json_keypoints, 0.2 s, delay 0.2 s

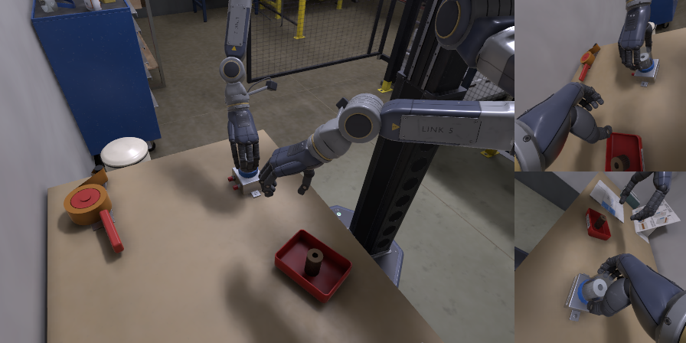R 436 -13 884, 0 0 -100, 7 100 0, 61, tips 15 9 124, 21 85 126, 4 84 125, -12 85 122, -28 87 109. L 420 209 974, 0 -1 -100, -83 56 -1, 47, tips 15 -16 124, 21 -78 125, 4 -78 125, -12 -79 122, -28 -81 109. Base. Camera 648 656 1471, -25 -70 -67, -94 33 1
{"right": {"points": [435.6, -13.4, 1004.4, 432.8, -53.5, 884.3, 438.8, 26.9, 884.4], "thumb": [15.0, 8.8, 124.2], "index": [21.1, 84.5, 125.7], "middle": [3.9, 84.3, 125.4], "ring": [-12.4, 84.6, 121.9], "little": [-27.6, 86.8, 109.4]}, "left": {"points": [419.9, 209.6, 1093.5, 392.5, 227.7, 973.4, 447.8, 190.0, 973.7], "thumb": [15.5, -16.1, 124.2], "index": [21.4, -78.4, 125.4], "middle": [4.3, -77.8, 124.9], "ring": [-12.2, -78.6, 121.7], "little": [-27.5, -80.5, 109.4]}, "base": [0.0, 0.0, 0.000]}

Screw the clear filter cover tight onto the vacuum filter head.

{"right": {"points": [436.6, -12.7, 1005.0, 465.2, -40.9, 885.1, 408.2, 15.2, 885.0], "thumb": [15.4, 8.4, 124.3], "index": [21.2, 84.3, 125.7], "middle": [3.9, 84.1, 125.3], "ring": [-12.4, 84.0, 121.9], "little": [-27.5, 86.7, 109.4]}, "left": {"points": [419.8, 209.3, 1093.7, 392.4, 227.5, 973.6, 447.8, 189.8, 973.9], "index": [21.4, -78.2, 125.4], "middle": [4.3, -78.0, 124.9], "ring": [-12.1, -77.9, 121.7], "little": [-27.5, -80.7, 109.3]}}
